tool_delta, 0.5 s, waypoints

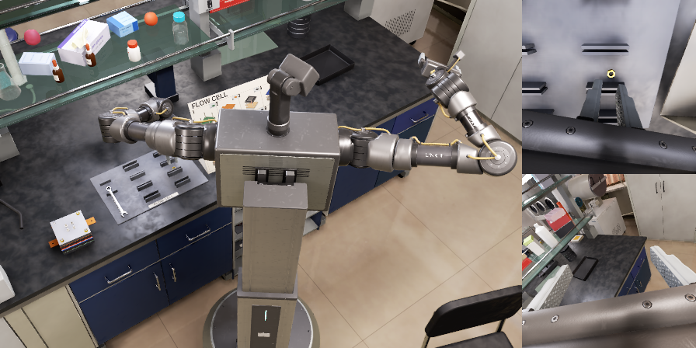R 635 1066 1433, 25 29 92, 94 18 -31, 110. L -317 1642 1486, 0 100 0, 93 0 37, 21. Base. Camera 1710, 3 76 65, 100 -3 0

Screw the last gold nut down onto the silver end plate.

R500499499 L505502545500501496500 B500500500
